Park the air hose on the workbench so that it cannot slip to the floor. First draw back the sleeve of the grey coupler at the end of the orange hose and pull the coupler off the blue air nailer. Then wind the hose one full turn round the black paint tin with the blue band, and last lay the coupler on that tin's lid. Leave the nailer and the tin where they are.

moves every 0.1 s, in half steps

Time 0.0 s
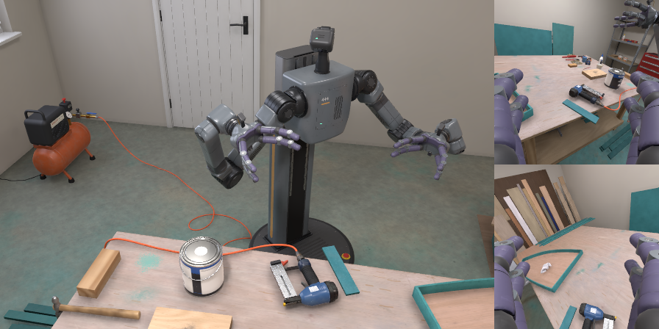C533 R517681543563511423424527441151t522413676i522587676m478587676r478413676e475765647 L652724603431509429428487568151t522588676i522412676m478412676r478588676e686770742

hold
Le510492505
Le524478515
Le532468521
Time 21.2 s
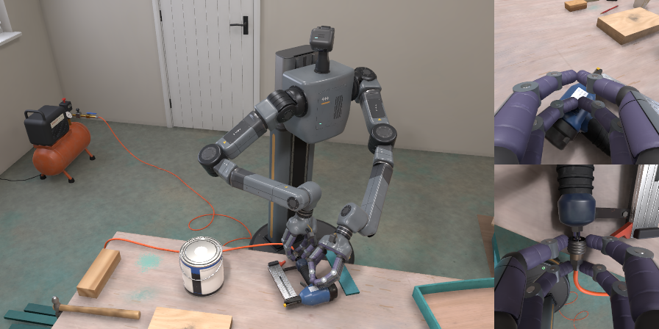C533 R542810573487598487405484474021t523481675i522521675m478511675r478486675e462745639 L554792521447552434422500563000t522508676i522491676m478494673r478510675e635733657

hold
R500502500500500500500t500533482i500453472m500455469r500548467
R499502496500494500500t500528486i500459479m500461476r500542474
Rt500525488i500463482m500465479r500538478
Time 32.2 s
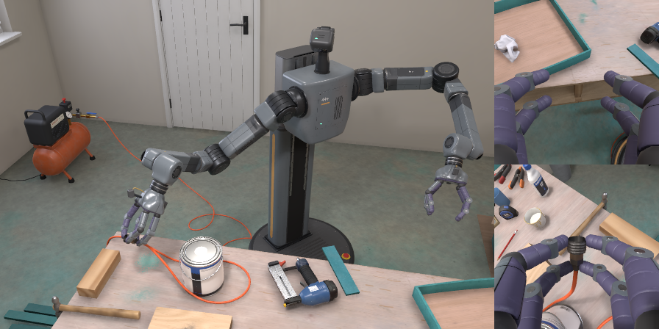C533 R399756538454574451444518581021t523481675i522521674m478511675r478486675e461755659 L675762574473567431407500536078t522548676i522451676m478451676r478549676e713691720

R486508532e481486538
hold
hold
hold
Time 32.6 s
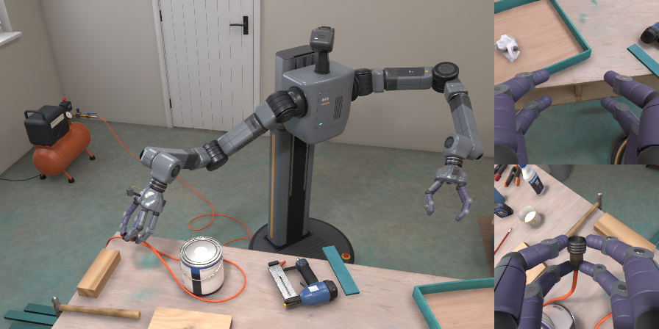C533 R398757540454574452443517581021t523481675i522521674m478511675r478486675e459753663 L675762574473567431407500536078t522548676i522451676m478451676r478549676e713691720

hold
R501498502
hold
hold
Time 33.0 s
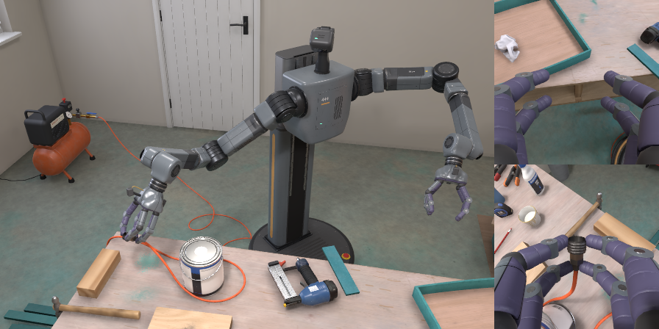C533 R398756540454574452443517581021t523481675i522521674m478511675r478486675e459753663 L675762574473567431407500536078t522548676i522451676m478451676r478549676e713691720

hold
hold
hold
R480500515501504502500e486484520
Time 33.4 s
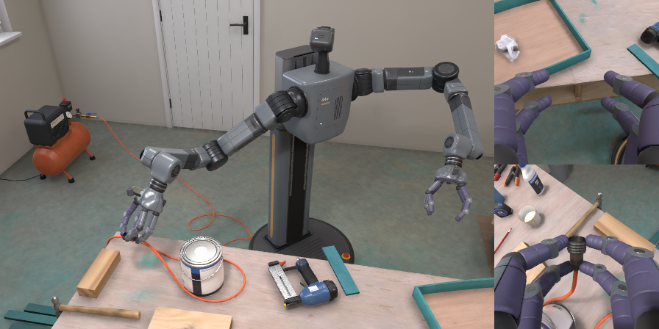C533 R397757540453574452443517581021t523481675i522521674m478511675r478486675e459753663 L675762574473567431407500536078t522548676i522451676m478451676r478549676e713691720

R457502529499510503500e473466539
R438500542497514503500e475468540
R424500551497516503500
R419502555499518503500
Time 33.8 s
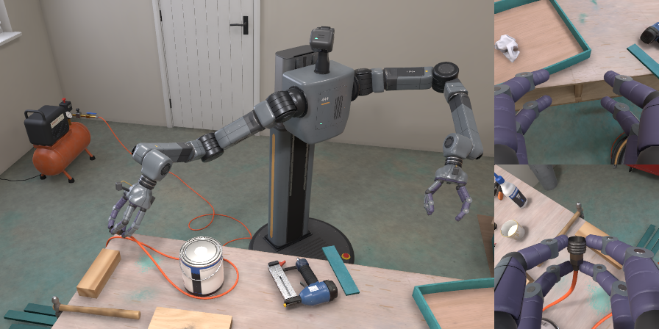C533 R382757551447573457452517586021t523481675i522521674m478511675r478486675e454748671 L675762574473567431407500536078t522548676i522451676m478451676r478549676e713691720

R421502554499518503500
R421504552497518505500
R420502552497518505500
R428502550497518505500
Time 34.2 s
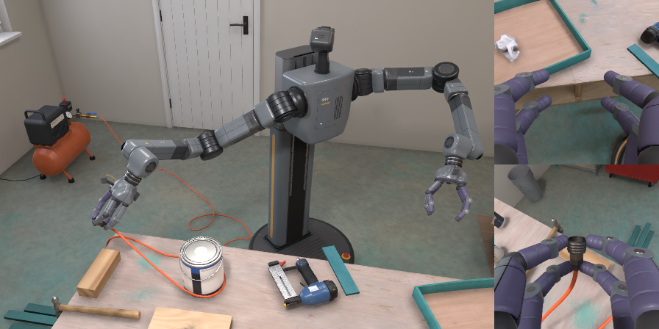C533 R364758562439571463464517592021t523481675i522521674m478511675r478486675e454747674 L675762574473567431407500536078t522548676i522451676m478451676r478549676e713691720

R437502544499516504500e487476517
R447500537499512503500e486474515
R455496530499510503500
R461500528499510503500
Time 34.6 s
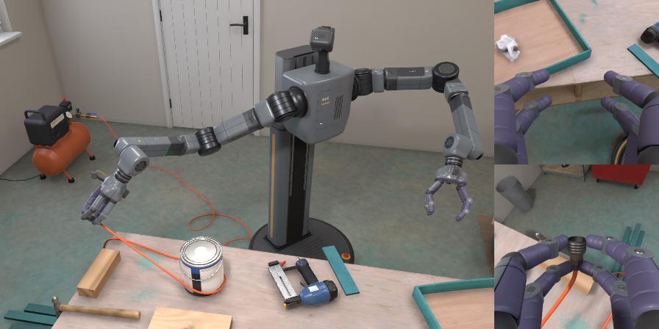C533 R353758570435569469473518595021t523481675i522521674m478511675r478486675e452743676 L675762574473567431407500536078t522548676i522451676m478451676r478549676e713691720

R462500525499508504500
R467500522499506504500
R475500519501506502500
R487498511
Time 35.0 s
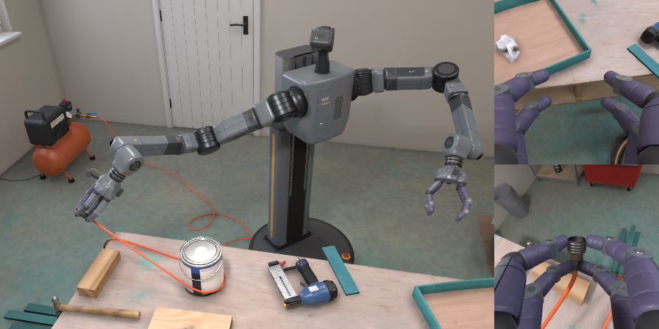C533 R347758574433569471477518596021t523481675i522521674m478511674r478486675e451742676 L675762573473567431407500536078t522548676i522451676m478451676r478549676e713691720

hold
hold
hold
R500500500
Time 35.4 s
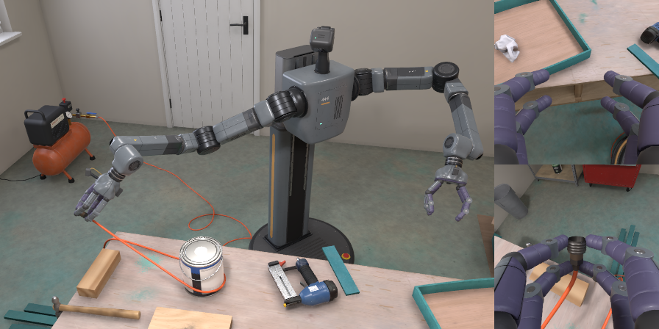C533 R346758574433568472478518596021t523481675i522521674m478511675r478486675e451742676 L675762574473567431407500536078t522548676i522451676m478451676r478549676e713691720

hold
hold
hold
hold
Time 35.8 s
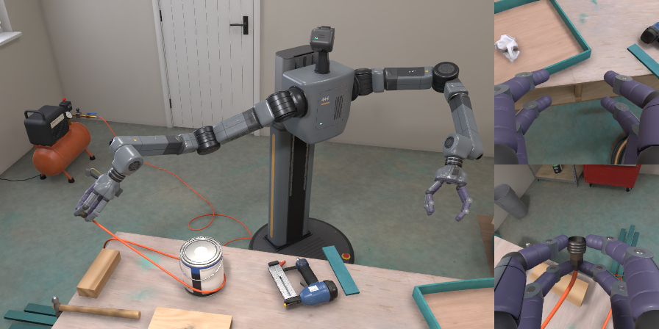C533 R346758574433568472478518596021t523481675i522521674m478511675r478486675e451742676 L675762574473567431407500536078t522548676i522451676m478451676r478549676e713691720

hold
hold
hold
hold
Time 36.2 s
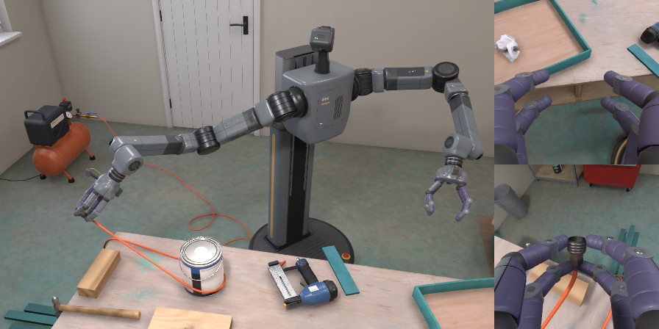C533 R346758574433568472478518596021t523481675i522521674m478511675r478486675e451742676 L675762574473567431407500536078t522548676i522451676m478451676r478549676e713691720

hold
hold
hold
hold
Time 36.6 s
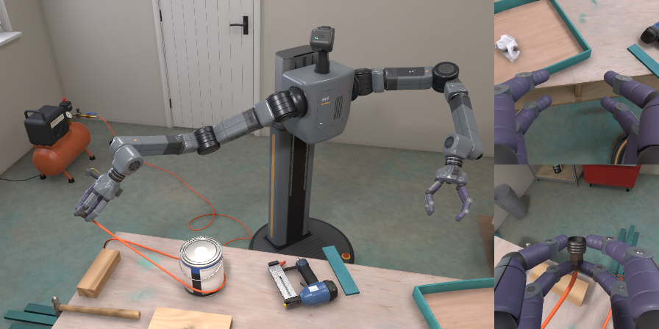C533 R346758574433568472478518596021t523481675i522521674m478511675r478486675e451742676 L675762574473567431407500536078t522548676i522451676m478451676r478549676e713691720

hold
hold
hold
hold
